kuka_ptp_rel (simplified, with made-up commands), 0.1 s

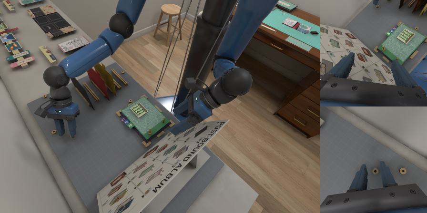R joints -11 36 52 18 -63 141, 705 -26 64, 35 36 -86, 71 -70 0, 34. L joints 30 -15 139 34 -99 104, 399 254 198, 56 -32 -76, -76 -56 -32, 94. Torso joints 717. Base. Camera 651 391 670, -43 -37 -82, -74 67 8

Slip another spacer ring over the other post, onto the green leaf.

R: PTP_REL {A1 -0.01, A2 0.06, A3 -1.06, A4 0.17, A5 0.96, A6 -0.34}
